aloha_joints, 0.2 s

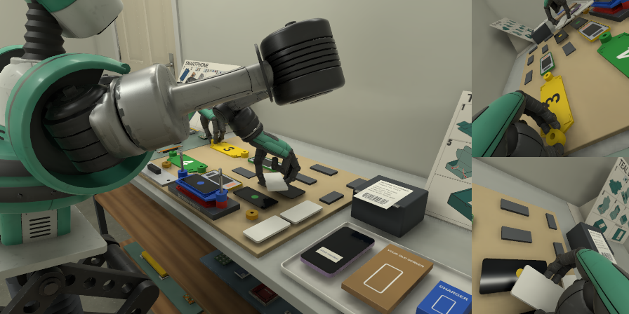R joints 122 40 -120 121 61 -85 120, 491 -153 66, 0 -1 -100, 81 -58 1, 44, tips 15 16 124, 24 74 125, 7 75 125, -10 42 56, -22 42 51. L joints 83 37 -68 35 120 -85 -91, 629 290 32, 2 -17 -98, -12 98 -17, 18, tips 15 -28 125, 24 -60 126, 6 -62 125, -10 -41 64, -21 -39 57. Torso joints 193. Base. Camera -77 -699 437, 59 72 -37, 77 -64 -3
[1.453, 0.651, -1.181, 0.615, 2.093, -1.476, -1.591, 0.18, 0.015, -0.028, 0.125, 0.024, -0.060, 0.126, 0.006, -0.062, 0.125, -0.010, -0.041, 0.064, -0.021, -0.039, 0.057, 2.132, 0.703, -2.102, 2.119, 1.072, -1.484, 2.088, 0.45, 0.015, 0.016, 0.124, 0.024, 0.074, 0.125, 0.007, 0.075, 0.125, -0.010, 0.042, 0.056, -0.022, 0.042, 0.051, 0.193, 0.000, 0.000, 0.000]

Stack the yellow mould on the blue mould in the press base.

[1.453, 0.650, -1.181, 0.614, 2.093, -1.476, -1.593, 0.03, 0.016, -0.043, 0.121, 0.022, -0.051, 0.123, 0.006, -0.055, 0.123, -0.010, -0.041, 0.061, -0.021, -0.040, 0.055, 2.144, 0.689, -2.070, 2.249, 1.055, -1.483, 2.068, 0.30, 0.016, 0.028, 0.122, 0.023, 0.068, 0.124, 0.007, 0.068, 0.123, -0.010, 0.042, 0.056, -0.021, 0.041, 0.052, 0.193, 0.000, 0.000, 0.000]
